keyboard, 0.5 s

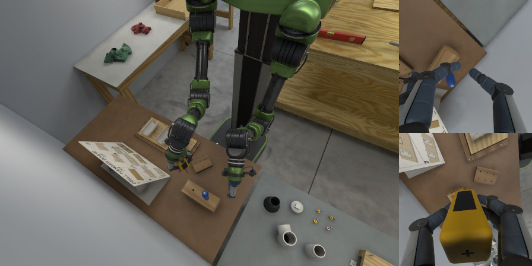R -172 814 323, 3 100 2, 76 -3 65, 35, tips 0 -26 144, 12 26 146, -12 27 146. L 29 807 190, -20 91 -37, 6 -36 -93, 52, tips 0 16 146, 12 -16 147, -12 -90 139. Base. Camera 1907, -10 86 51, 99 11 0

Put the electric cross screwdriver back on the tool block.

R> d29 r17 s68 k1 q12 x15 L> x1
